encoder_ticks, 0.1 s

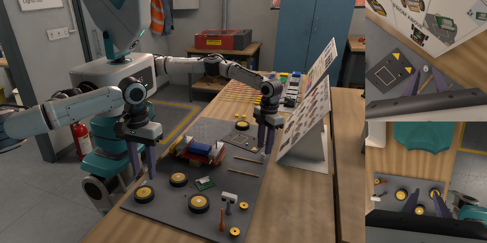R joints 128 70 -111 126 -71 95 -35, 340 -295 177, 0 0 -100, -100 0 0, 45. L joints 94 11 -105 43 104 -83 -104, 622 142 62, -1 -1 -100, 71 -71 0, 40. Torso joints 370. Base. Camera 732 -789 658, -41 79 -46, 90 43 -5
3505,2845,784,3484,1237,3128,1648,45,3120,2168,848,2533,3235,1098,861,40,370,0,0,2048

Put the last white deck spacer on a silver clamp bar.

3504,2845,784,3484,1237,3128,1648,45,3119,2170,845,2544,3227,1106,871,40,370,0,0,2048
